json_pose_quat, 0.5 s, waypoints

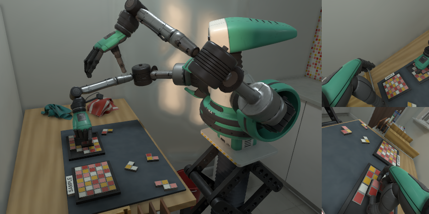R 547 -286 37, -8 -1 -100, 1 100 -1, 27, tips 17 19 107, 16 76 108, 7 45 63, -10 43 56, -22 42 51. L 490 -87 407, 0 0 -100, -100 0 0, 96, tips 15 12 123, 21 -106 124, 4 -106 125, -13 -107 122, -28 -104 102. Base. Camera 652 770 648, -36 -85 -39, -92 38 2
{"right": {"position": [0.547, -0.286, 0.037], "rotation": [0.038, -0.005, -0.999, 0.004], "gripper": 0.027, "thumb": [0.017, 0.019, 0.107], "index": [0.016, 0.076, 0.108], "middle": [0.007, 0.045, 0.063], "ring": [-0.010, 0.043, 0.056], "little": [-0.022, 0.042, 0.051]}, "left": {"position": [0.490, -0.087, 0.407], "rotation": [0.001, 0.708, -0.706, -0.001], "gripper": 0.096, "thumb": [0.015, 0.012, 0.123], "index": [0.021, -0.106, 0.124], "middle": [0.004, -0.106, 0.125], "ring": [-0.013, -0.107, 0.122], "little": [-0.028, -0.104, 0.102]}, "base": [0.000, 0.000, 0.000]}

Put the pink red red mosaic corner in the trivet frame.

{"right": {"position": [0.548, -0.285, 0.031], "rotation": [0.037, -0.005, -0.999, 0.004], "gripper": 0.012, "thumb": [0.017, 0.028, 0.104], "index": [0.017, 0.065, 0.104], "ring": [-0.011, 0.043, 0.055]}, "left": {"position": [0.489, -0.087, 0.407]}}
